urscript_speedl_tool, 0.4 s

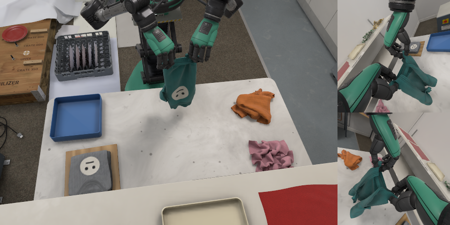R -2 683 646, 0 100 -2, 74 -1 -68, 0, tips 16 44 122, 21 59 126, 4 60 126, -12 52 122, -28 55 109. L 113 680 676, 0 100 -1, 50 1 87, 0, tips 17 -45 121, 22 -60 125, 4 -59 124, -13 -55 122, -28 -56 109. Base. Camera 1093, 1 85 53, 100 -2 0

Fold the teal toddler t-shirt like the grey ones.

speedl(in_tool([-0.003, 0.006, -0.086, 0.01, 0.00, 0.00]), a=5) # right
rq_move(255) # right
set_thumb([0.000, 0.000, 0.000]) # right
set_index([0.000, 0.000, 0.000]) # right
set_middle([0.000, 0.000, 0.000]) # right
set_ring([0.000, 0.000, 0.000]) # right
set_little([0.000, 0.000, 0.000]) # right
speedl(in_tool([-0.004, -0.004, -0.086, 0.00, 0.00, 0.00]), a=5) # left
rq_move(255) # left
set_thumb([0.000, 0.000, 0.000]) # left
set_index([0.000, 0.000, 0.000]) # left
set_middle([0.000, 0.000, 0.000]) # left
set_ring([0.000, 0.000, 0.000]) # left
set_little([0.000, 0.000, 0.000]) # left
set_base([0.000, 0.000, 0.000])
